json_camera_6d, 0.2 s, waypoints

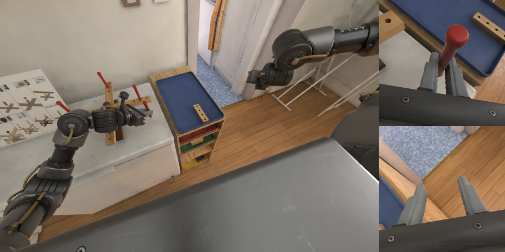R 312 -218 625, 15 -24 96, 98 17 -11, 46. L -196 -70 634, 47 -24 85, 82 48 -32, 12. Base. Head -19 57. Camera 1485, 0 -55 -84
{"right": {"position": [0.312, -0.218, 0.625], "rotation": [0.132, -0.956, -0.264, 0.980, 0.165, -0.109], "gripper": 0.046}, "left": {"position": [-0.196, -0.070, 0.634], "rotation": [0.330, -0.846, -0.419, 0.820, 0.477, -0.317], "gripper": 0.012}, "base": [0.000, 0.000, 0.000], "head": [-0.327, 0.994]}

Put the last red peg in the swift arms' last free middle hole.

{"right": {"position": [0.312, -0.218, 0.624], "rotation": [0.132, -0.955, -0.264, 0.980, 0.166, -0.110], "gripper": 0.046}, "left": {"position": [-0.245, -0.052, 0.611], "rotation": [0.331, -0.847, -0.416, 0.818, 0.477, -0.322], "gripper": 0.000}, "base": [0.000, 0.000, 0.000], "head": [-0.327, 0.994]}
